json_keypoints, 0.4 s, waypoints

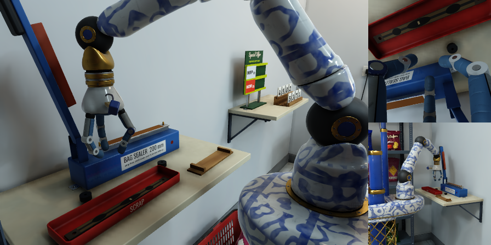R 475 266 974, -1 0 -100, 75 66 0, 37, tips 0 -30 146, 21 12 146, -22 13 145. Base. Camera -2 558 1194, 61 -74 -29, -77 -64 -1
{"arm": {"points": [476.1, 265.2, 1093.6, 453.7, 246.8, 973.7, 496.5, 284.4, 973.5], "thumb": [0.0, -29.7, 145.9], "index": [21.3, 12.5, 145.5], "middle": [-21.7, 12.6, 145.4]}, "base": [0.0, 0.0, 0.000]}

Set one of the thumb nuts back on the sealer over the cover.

{"arm": {"points": [472.3, 300.5, 1073.6, 452.5, 277.1, 953.6, 490.4, 325.8, 953.7], "thumb": [0.0, -28.0, 145.0], "index": [24.7, 14.1, 147.0], "middle": [-25.0, 14.2, 147.0]}, "base": [0.4, 0.0, 0.000]}
